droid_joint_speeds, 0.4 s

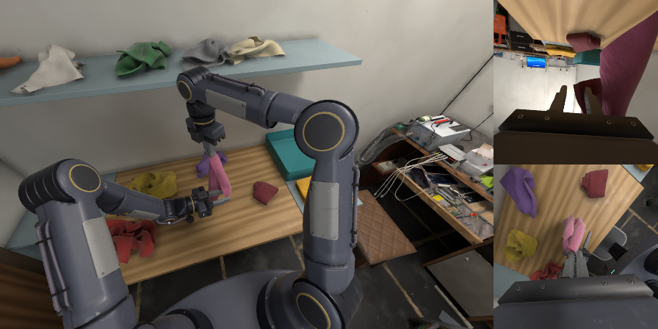R joints -21 38 18 66 -27 90 -89, 497 -27 1164, 0 0 -100, -79 -62 0, 2. L joints -1 57 -2 108 93 58 13, 465 -50 950, 18 -96 -21, 98 19 0, 34. Torso joints 559. Base. Camera 50 -22 1572, 65 -19 -73, -28 -96 0

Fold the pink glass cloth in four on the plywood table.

[0.00, 0.00, 0.00, 0.00, 0.00, 0.00, 0.00, 0.99, -0.01, 0.00, 0.01, 0.01, 0.05, -0.02, -0.03, 0.67, 0.000, 0.000, 0.000, 0.000]
